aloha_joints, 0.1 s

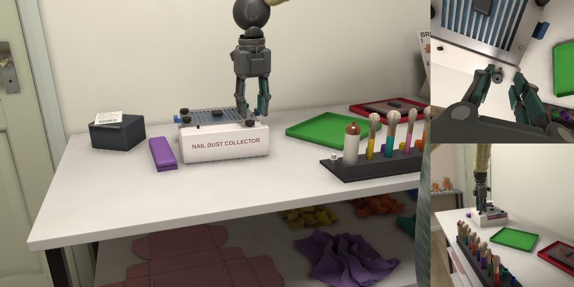R joints 136 13 38 108 -46 -49 75, 676 -10 127, 0 0 -100, -32 -95 0, 40. Torso joints 534. Base. Camera -53 512 387, 81 -46 -37, -50 -86 -4
[2.379, 0.220, 0.656, 1.893, -0.801, -0.864, 1.311, 0.36, 0.534, 0.000, 0.000, 0.000]

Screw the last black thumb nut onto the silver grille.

[2.386, 0.196, 0.656, 1.895, -0.781, -0.851, 1.359, 0.36, 0.534, 0.000, 0.000, 0.000]
